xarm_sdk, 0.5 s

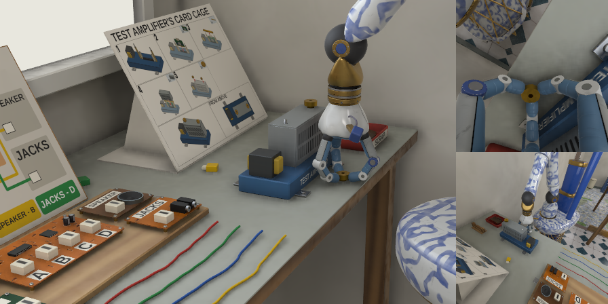R 370 61 2, 0 0 -100, 92 39 0, 22, tips 0 -20 133, 15 9 133, -16 10 133. Camera -462 1105 503, 70 -64 -32, -68 -73 -2
arm.set_servo_cartesian([370.3, 61.0, 2.5, 179.9, 0.3, 112.9])
arm.set_gripper_position(129)
arm.move_thumb(0.0, -19.8, 132.9)
arm.move_index(15.3, 8.8, 133.0)
arm.move_middle(-16.2, 9.7, 133.3)

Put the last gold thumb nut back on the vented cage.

arm.set_servo_cartesian([370.4, 60.8, 72.7, 180.0, 0.3, 117.1])
arm.set_gripper_position(31)
arm.move_thumb(0.0, -15.4, 129.9)
arm.move_index(8.6, 5.3, 128.1)
arm.move_middle(-9.1, 5.1, 128.2)
